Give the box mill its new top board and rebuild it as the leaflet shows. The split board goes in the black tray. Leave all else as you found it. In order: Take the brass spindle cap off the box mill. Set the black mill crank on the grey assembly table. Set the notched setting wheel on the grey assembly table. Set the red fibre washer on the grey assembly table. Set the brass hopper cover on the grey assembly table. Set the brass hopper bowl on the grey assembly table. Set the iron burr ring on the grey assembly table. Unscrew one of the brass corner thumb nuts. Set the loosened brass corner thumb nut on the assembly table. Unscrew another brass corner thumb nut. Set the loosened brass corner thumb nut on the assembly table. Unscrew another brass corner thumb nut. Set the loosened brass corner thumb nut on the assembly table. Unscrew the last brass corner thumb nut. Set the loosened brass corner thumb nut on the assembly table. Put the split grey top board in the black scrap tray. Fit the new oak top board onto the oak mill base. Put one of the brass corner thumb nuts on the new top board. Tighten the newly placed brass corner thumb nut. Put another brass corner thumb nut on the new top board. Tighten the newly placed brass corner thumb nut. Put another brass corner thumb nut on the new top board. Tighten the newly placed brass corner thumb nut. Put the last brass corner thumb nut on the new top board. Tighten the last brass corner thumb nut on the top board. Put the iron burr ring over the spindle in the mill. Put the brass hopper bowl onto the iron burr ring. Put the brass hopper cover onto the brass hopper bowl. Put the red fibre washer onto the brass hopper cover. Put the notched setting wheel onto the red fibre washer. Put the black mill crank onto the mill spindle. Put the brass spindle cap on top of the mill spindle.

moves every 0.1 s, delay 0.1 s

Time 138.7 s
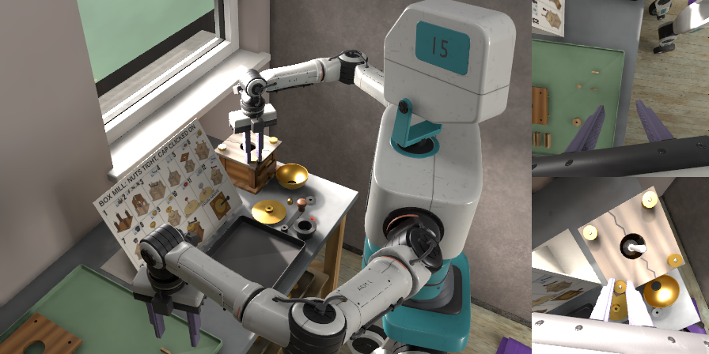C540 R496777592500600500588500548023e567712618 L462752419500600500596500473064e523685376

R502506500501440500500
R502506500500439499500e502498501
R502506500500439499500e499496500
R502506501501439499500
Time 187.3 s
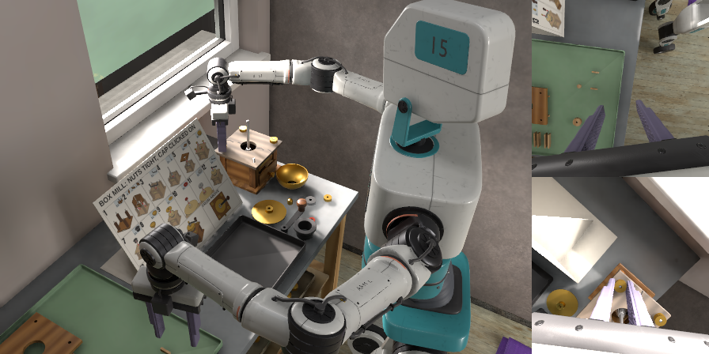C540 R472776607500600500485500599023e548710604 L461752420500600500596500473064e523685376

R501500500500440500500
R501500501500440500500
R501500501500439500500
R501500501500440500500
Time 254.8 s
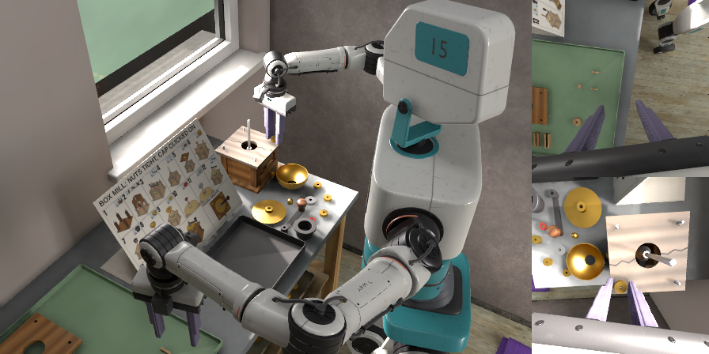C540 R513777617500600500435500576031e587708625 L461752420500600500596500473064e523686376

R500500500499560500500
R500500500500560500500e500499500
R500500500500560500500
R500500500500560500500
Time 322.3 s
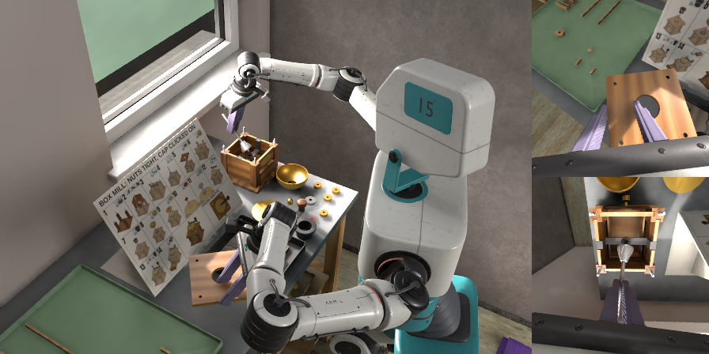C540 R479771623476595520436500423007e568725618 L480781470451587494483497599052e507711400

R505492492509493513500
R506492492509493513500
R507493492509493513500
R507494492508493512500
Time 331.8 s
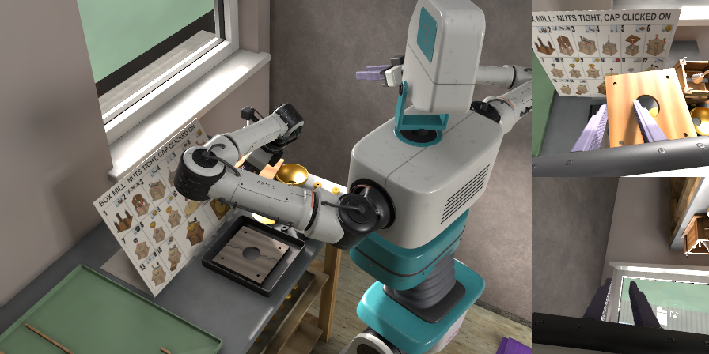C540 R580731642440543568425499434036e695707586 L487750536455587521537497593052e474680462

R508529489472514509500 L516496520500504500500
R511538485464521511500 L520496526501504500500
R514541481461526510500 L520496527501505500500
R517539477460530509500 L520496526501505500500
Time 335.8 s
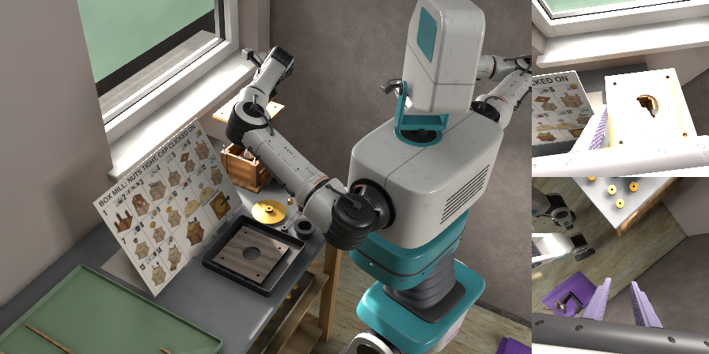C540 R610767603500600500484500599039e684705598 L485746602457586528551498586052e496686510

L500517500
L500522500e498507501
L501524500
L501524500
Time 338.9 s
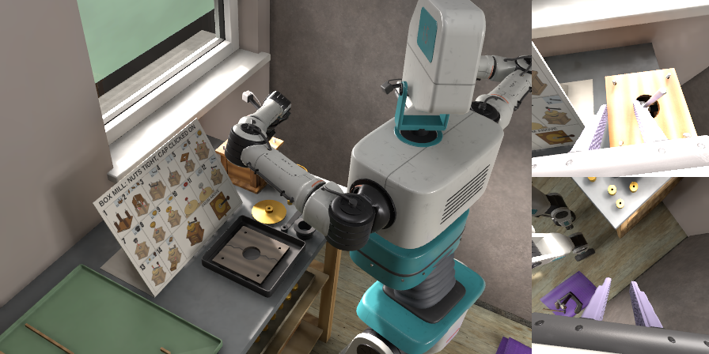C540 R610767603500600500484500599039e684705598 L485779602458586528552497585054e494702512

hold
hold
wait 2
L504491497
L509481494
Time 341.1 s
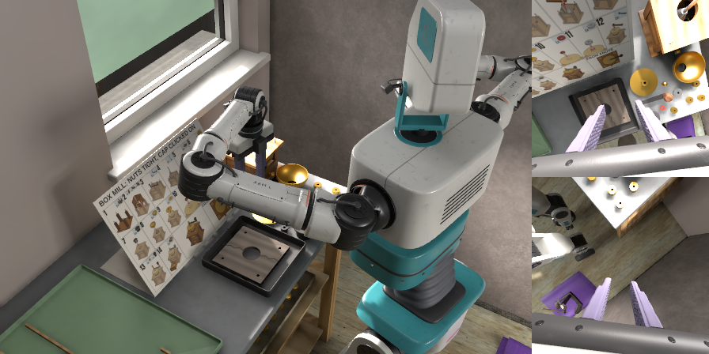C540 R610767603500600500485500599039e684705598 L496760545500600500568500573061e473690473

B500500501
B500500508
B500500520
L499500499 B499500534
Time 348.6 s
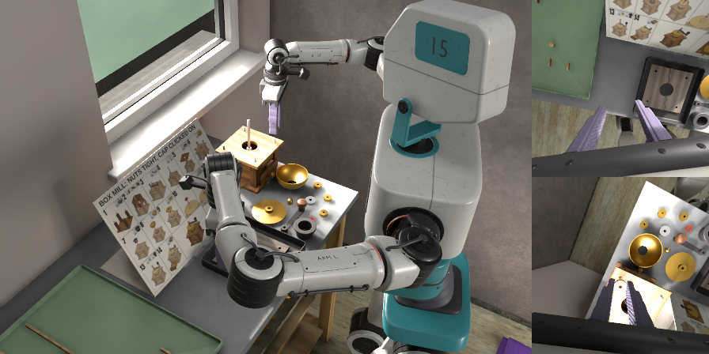C540 R513768617500600500474500403023e587705625 L482760481500600500519500598061e501691408

R500511500
R500508500
R500507500
R500508500
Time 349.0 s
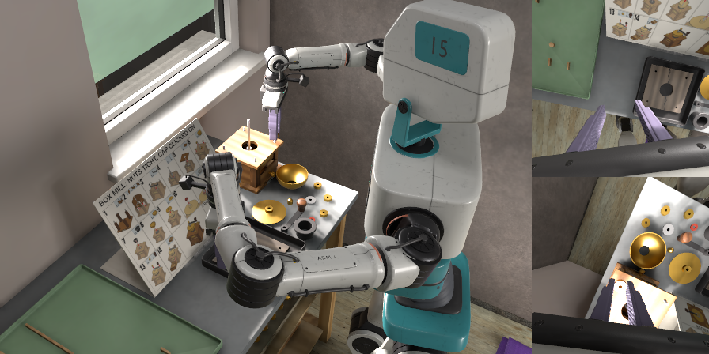C540 R513773617500600500474500403023e588707625 L482760481500600500519500598061e501691408

R500508500
R500507500
hold
hold
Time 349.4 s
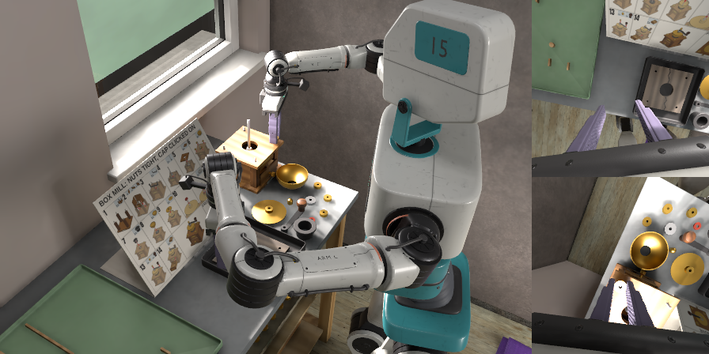C540 R513776617500600500474500403023e588708625 L482760481500600500519500598061e501691408

R500501500500524500500e499497500
R500501500499549500500
R500502500499559500500
R500502500500560500500
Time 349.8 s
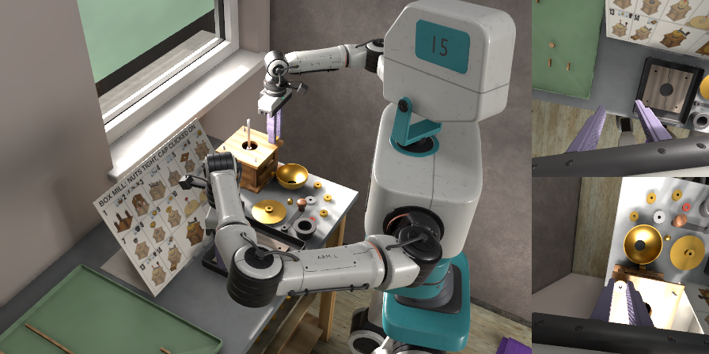C540 R513776617500600500442500418023e588707625 L482760481500600500519500598061e501690408

R500502500500560500500
R500502500499560500500e501498501
R500502500499560500500
R500502500500560500500
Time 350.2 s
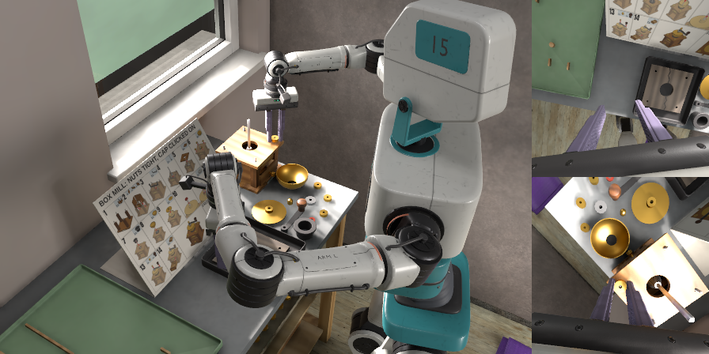C540 R513776617500600500400500494023e588707625 L482760481500600500519500598061e501691408

R500502500500560500500
R500502500500560500500
R500502500500560500500
R500502500500560500500
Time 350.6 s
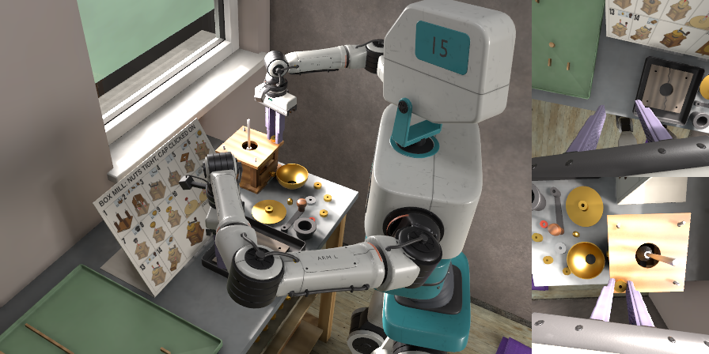C540 R513776617500600500433500574023e588707625 L482760481500600500519500598061e501691408

R500501500500560500500e501497501
R500501500500560500500
R500501500500560500500
R500501500500560500500
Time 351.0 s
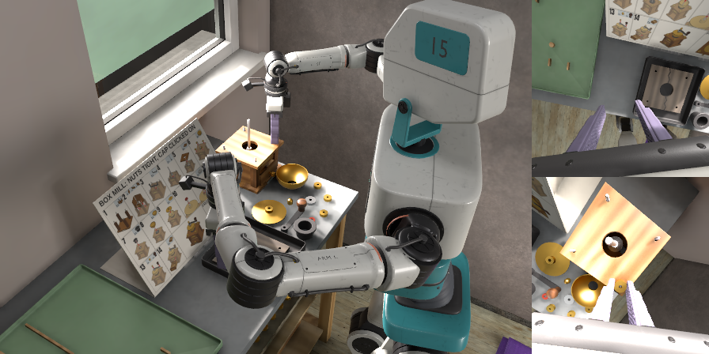C540 R513776617500600500517500599023e588707625 L482760481500600500519500598061e501691408

R500501500500561500500
R500501500500561500500
R500500500500560500500e501497501
R500500500500560500500
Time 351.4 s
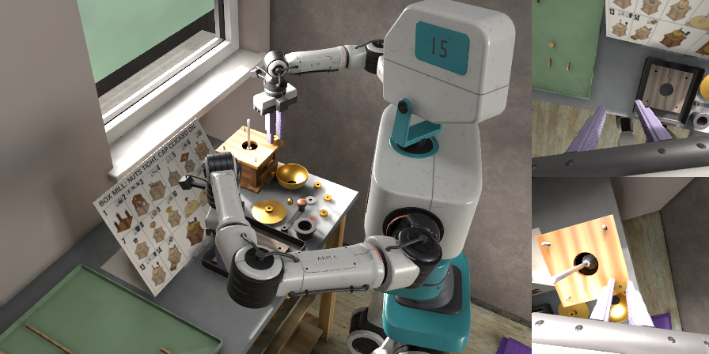C540 R513776617500600500588500548023e588708625 L482760481500600500519500598061e501691408

R500500500500560500500
R500500500500560500500
R500500500500560500500
R500500500500556500510
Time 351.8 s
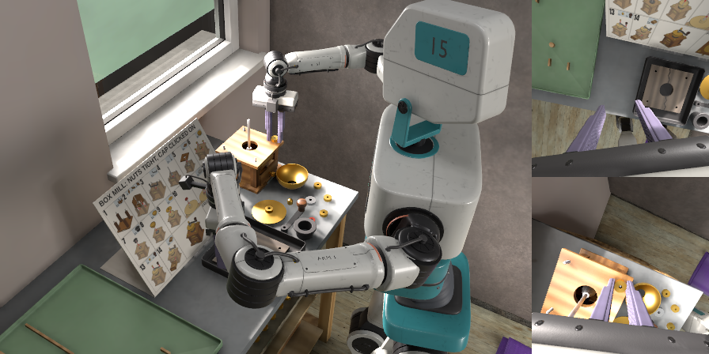C540 R513776617500600500592500461023e587707625 L482760481500600500519500598061e501691408

R500499500500535500508
R500499500500513500500
hold
R500500500
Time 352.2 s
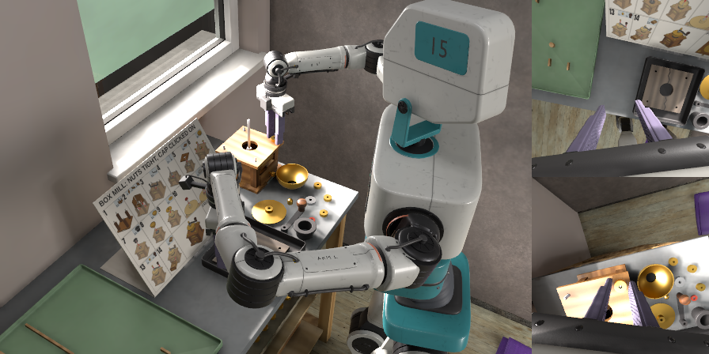C540 R513776617500600500559500419033e587708625 L482760481500600500519500598061e501691408

hold
hold
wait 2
R500500500500475500500
R500500500500450500500e501496501
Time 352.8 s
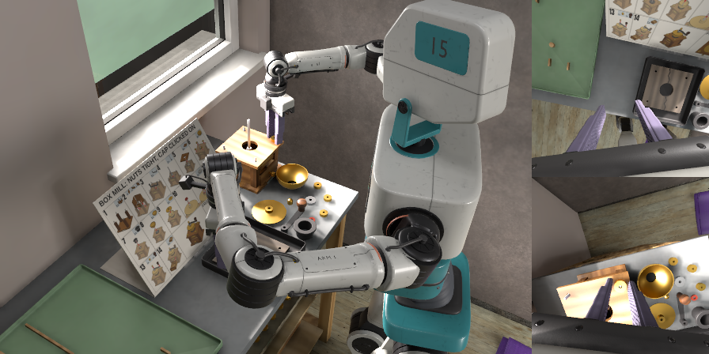C540 R513776617500600500563500422031e587708625 L482760481500600500519500598061e501691408

R500500500500441500500
R500500500500440500500
R500501500500440500500
R500500500500440501500
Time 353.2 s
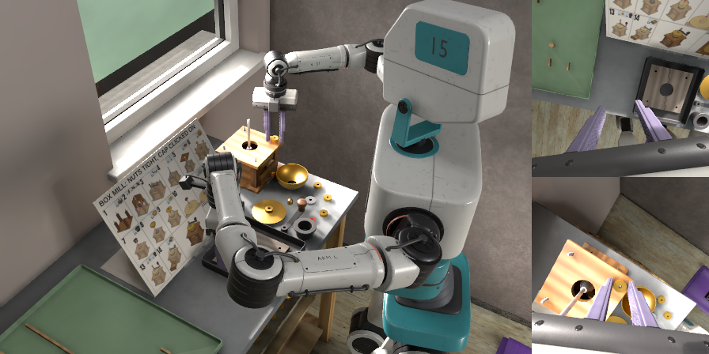C540 R513776617501600500600499498031e587707625 L482760481500600500519500598061e501691408

R500499500500440501500
R500500501500440500500
R500500501500440500500
R500500500500440500500e500496501
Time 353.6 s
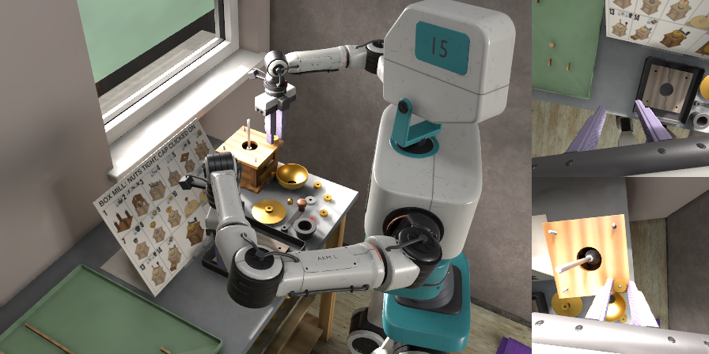C540 R513776617500600500572500570031e588708625 L482760481500600500519500598061e501691408

R500500500500440500500
R499500500500440500500
R500501500500440500500
R500500500500440501500
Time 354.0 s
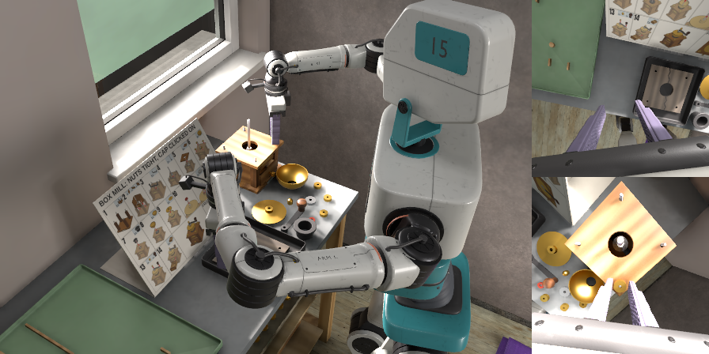C540 R513776617500600500479500598031e587707625 L482760481500600500519500598061e501691408

R500499500500440501500
R500500500500440500500
R500500500500440500500e499496501
R500500500500440500500
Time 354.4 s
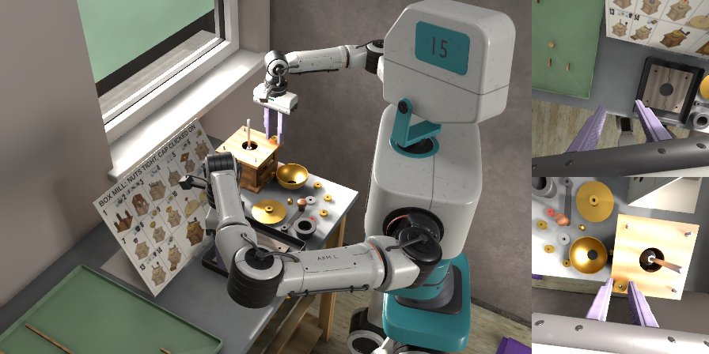C540 R513776617500600500410500544031e588708625 L482760481500600500519500598061e501691408

R500500500501440500500
R501500500501440500500
R500500500500440500500
R500500500500440500500
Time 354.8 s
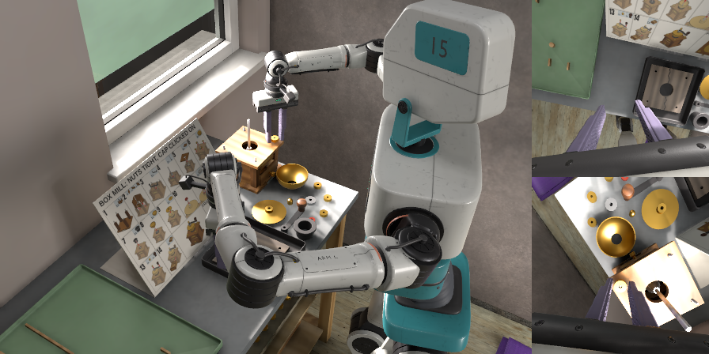C540 R513776617500600500409500458031e588707625 L482760481500600500519500598061e501691408

R500500500500440500500
R500500500500444500469
R500500500500465500500
R500500500501487500500
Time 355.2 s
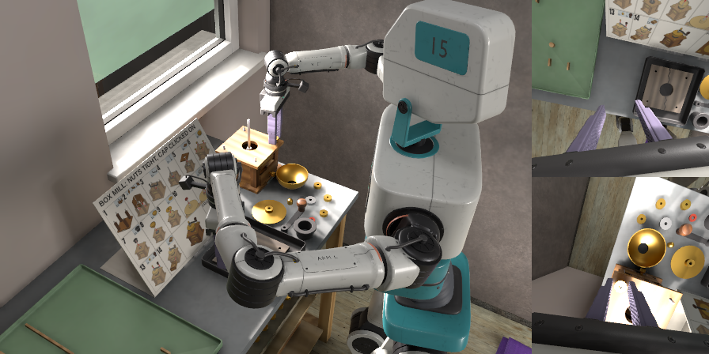C540 R513776617500600499470499405031e588707625 L482760481500600500519500598061e501691408

hold
hold
hold
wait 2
R500500500500525500500e499495501
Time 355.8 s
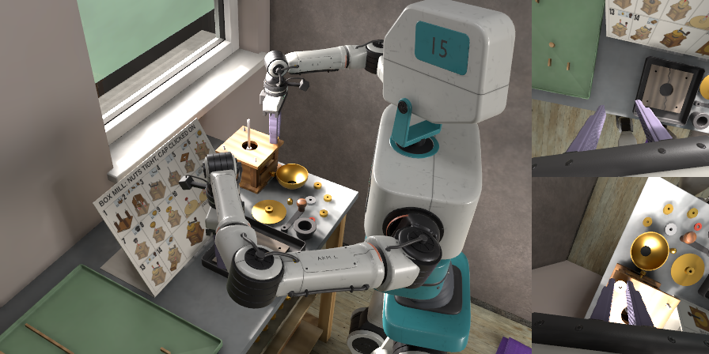C540 R513776617500600500475500403023e588708625 L482760481500600500519500598061e501691408

R500500500500550500500
R500500500500559500500
R500500500500560500500
R500500500499560500500
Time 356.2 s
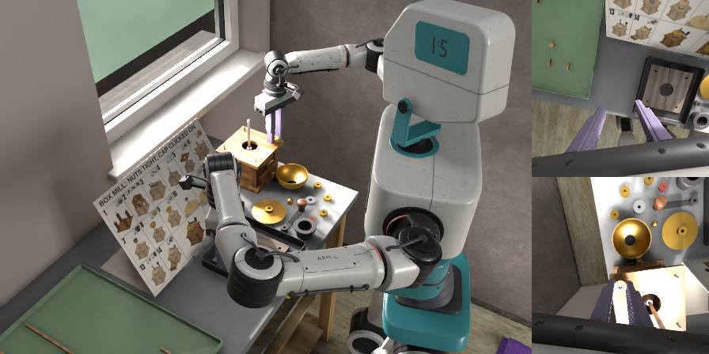C540 R513776617500600500419500442023e588707625 L482760481500600500519500598061e501691408

R500500500499560500500
R500500500500560500500
R500500500500560500500
R500501500499560500500e500497501
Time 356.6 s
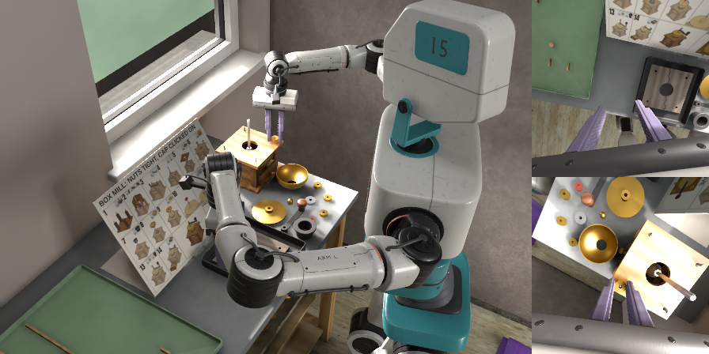C540 R513776617500600500401500516023e588707625 L482760481500600500519500598061e501691408

R500501500500560500500
R500501500500560500500
R500501500499560500500
R500501500500560500500
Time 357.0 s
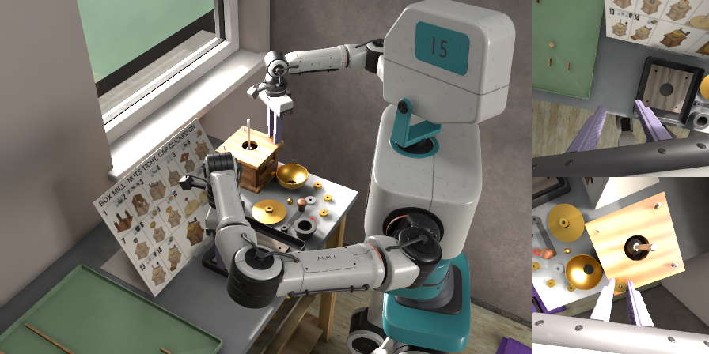C540 R513776617500600500461500592023e588707625 L482760481500600500519500598061e501691408

R500501500500560500500
R500501500500560500500
R500501500500560500500e499499500
R500501500500560500500
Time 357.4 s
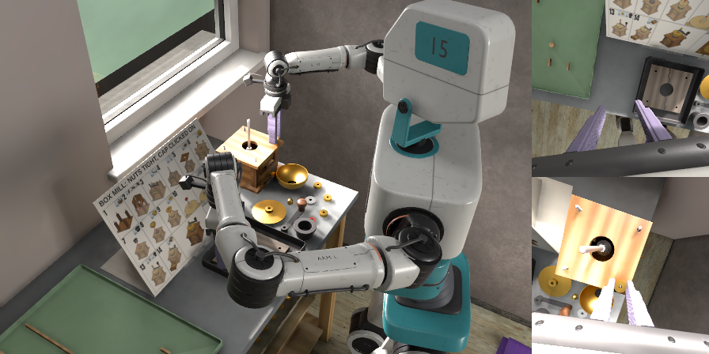C540 R513776617500600500538500592023e588708625 L482760481500600500519500598061e501691408

R500501500500560500500
R500501500500560500500
R500501500500560500500e501497501
R500501500500561500500
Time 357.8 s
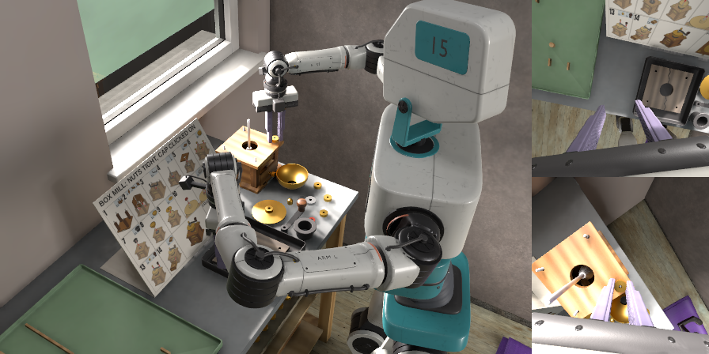C540 R513776617500600500599500517023e588708625 L482760481500600500519500598061e501691408

R500501500500561500500
R500501500500560500500
R500501500500556500510
R500501500500535500508
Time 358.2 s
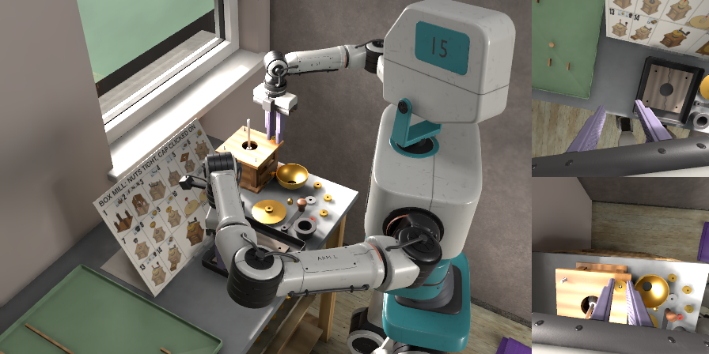C540 R513776617500600500575500434023e587707625 L482760481500600500519500598061e501691408

hold
R500501500500502500500
hold
hold
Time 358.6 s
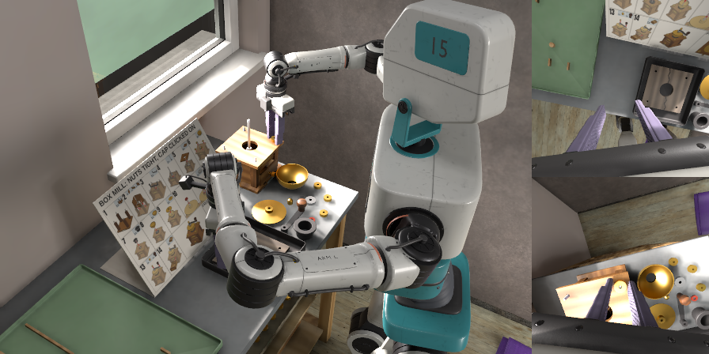C540 R513777617501600500559500419031e587707625 L482760481500600500519500598061e501691408

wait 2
R500499500500475500500
R500499500500450500500
R500500500500441500500e501496501
R500500500500440500500
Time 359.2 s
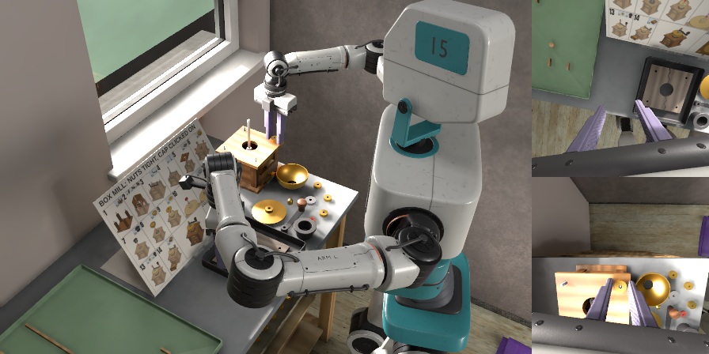C540 R513776617500600500584500446031e587708625 L482760481500600500519500598061e501691408

R500500500500440501500
R500501500500440500500
R500500501500440500500
R499500500500440500500
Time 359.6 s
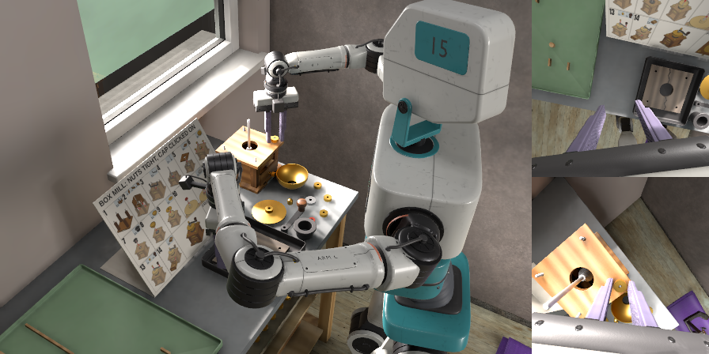C540 R513777617500600500598500521031e588707625 L482760481500600500519500598061e501691408

R500500500500440500500
R500500500500440500500
R500500500500440500500e501496501
R500500500500440500500
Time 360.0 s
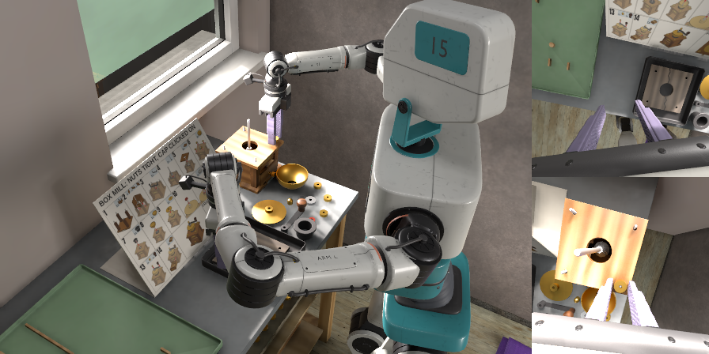C540 R513777617500600500544500590031e588708625 L482760481500600500519500598061e501691408

R500499500500440500500
R500500500500440500500
R500500500500440500500
R500500500500440500500
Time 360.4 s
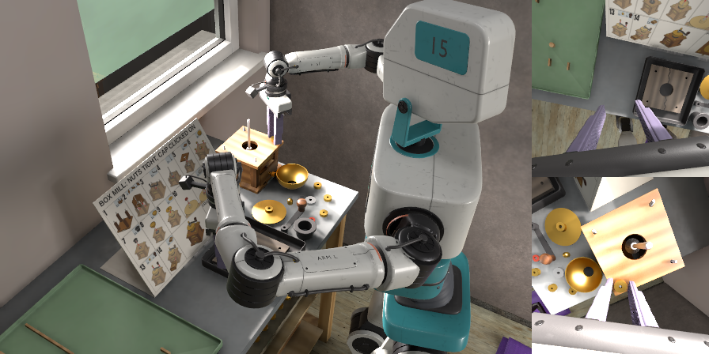C540 R513776617500600500448500585031e588707625 L482760481500600500519500598061e501691408

R500500500500440500500
R500500500500440500500
R500500500500440500500e499498500
R500500500500440500500
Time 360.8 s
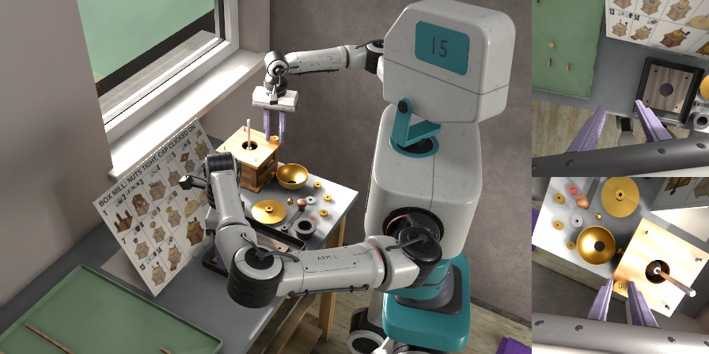C540 R513776617500600500401500512031e588708625 L482760481500600500519500598061e501691408

R500500500500440500500
R500501500500440500500
R500500500500440500500
R500500500501444500469
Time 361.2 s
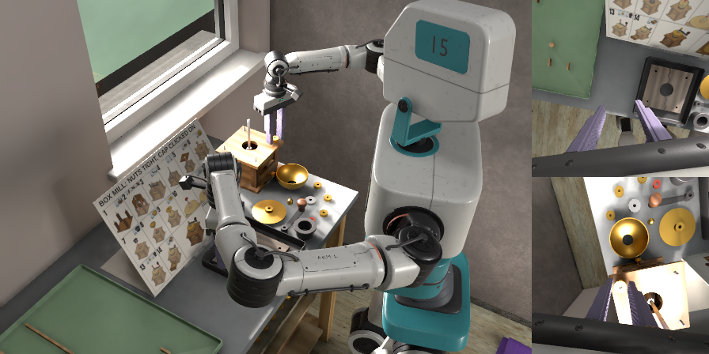C540 R513777617500600500429500430031e588707625 L482760481500600500519500598061e501690408

R500500500501465500500e499497500 Le500500501
R500500500500487500500
hold
hold
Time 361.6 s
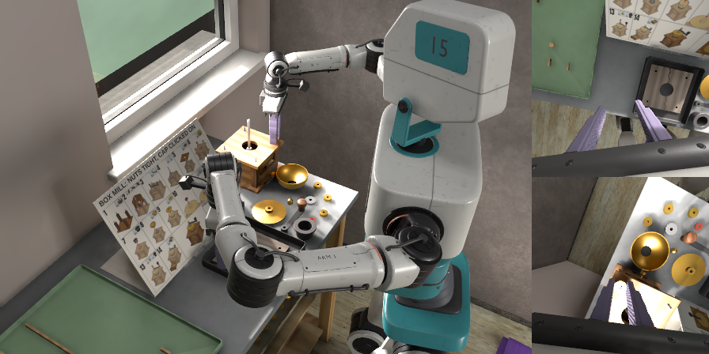C540 R513777617500600500475500403023e588707625 L482760481500600500519500598061e501690408

hold
R500499500500525500500
R500500500500550500500
R500500500500560500500
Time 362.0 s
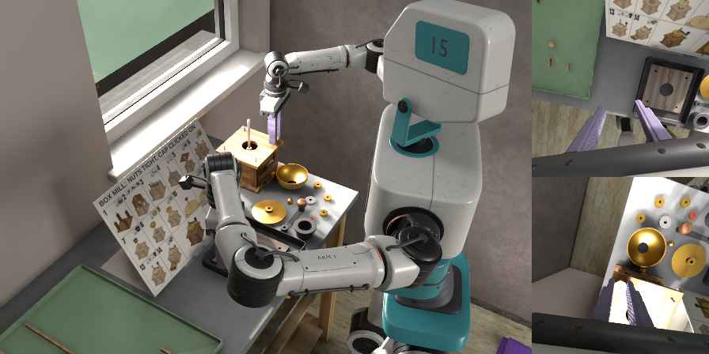C540 R513777617500600500452500412023e588707625 L482760481500600500519500598061e501690408

R500500500500560500500
R500500500499560500500
R500500500499560500500e501497501
R500500500500560500500
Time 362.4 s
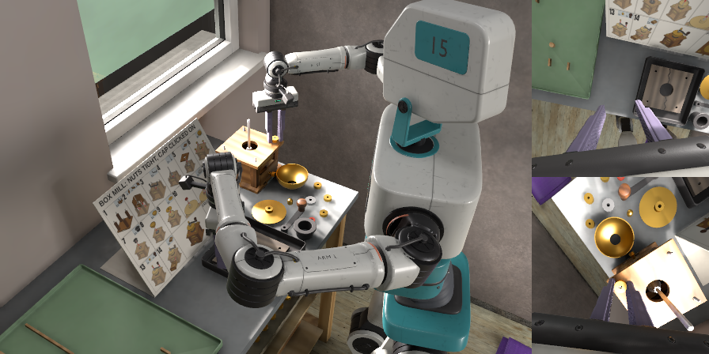C540 R513777617500600500401500483023e588708625 L482760481500600500519500598061e501690408

R500500500500560500500
R500500500500560500500
R500500500500560500500
R500500500500560500500
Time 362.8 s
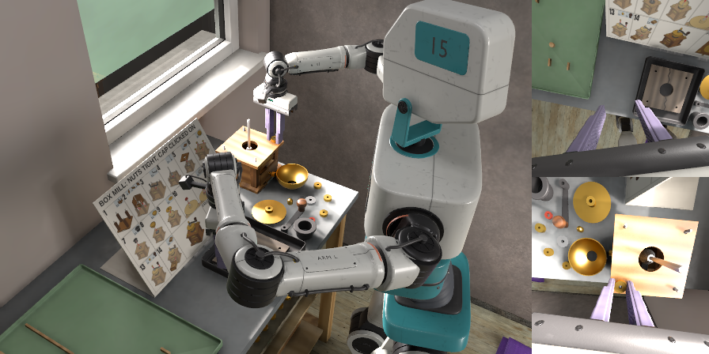C540 R513777617500600500425500566023e588707625 L482760481500600500519500598061e501691408

R500500500500560500500e501497501
R500500500500560500500
R500500500500560500500
R500500500500560500500
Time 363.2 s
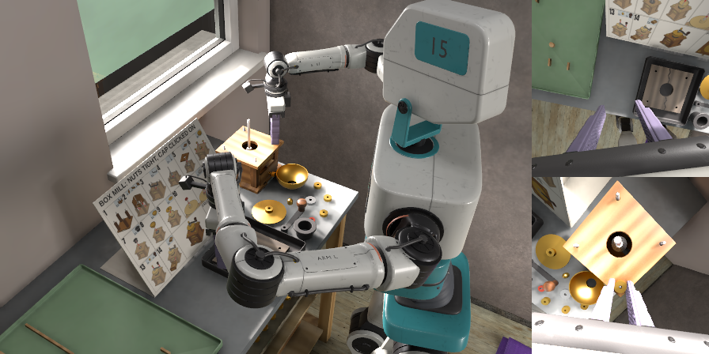C540 R513777617500600500505500600023e588707625 L482760481500600500519500598061e501691408

R500500500500560500500
R500500500500560500500
R500500500500560500500
R500500500500560500500e500496501
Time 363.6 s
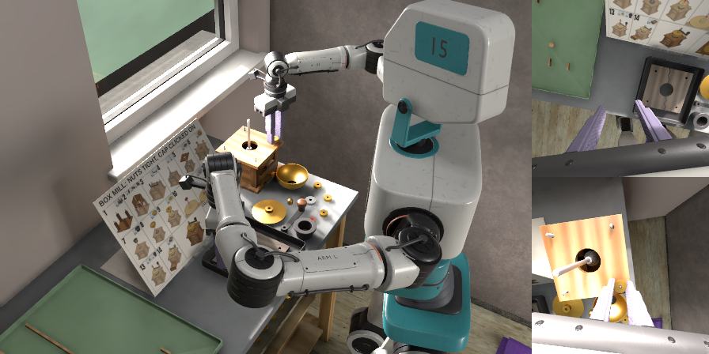C540 R513777617500600500581500558023e588708625 L482760481500600500519500598061e501691408

R500500500500560500500
R500500500500561500500
R500500500500561500500
R500500500500560500500
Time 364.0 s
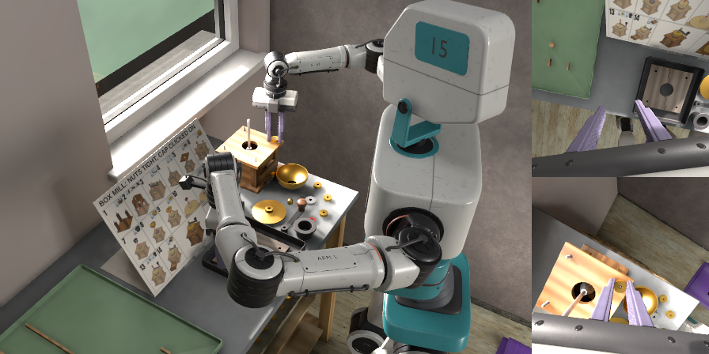C540 R513777617500600500596500472023e588707625 L482760481500600500519500598061e501691408

R500500500500556500510
R500500500500535500508
hold
R500500500500502500500
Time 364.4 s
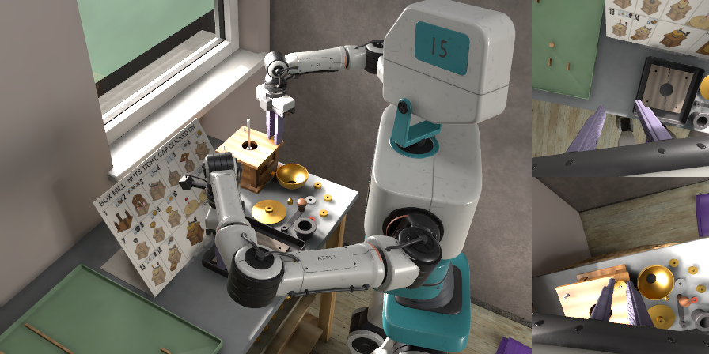C540 R513777617500600500560500420023e588708625 L482760481500600500519500598061e501691408

hold
hold
hold
hold
R500500500500475500500
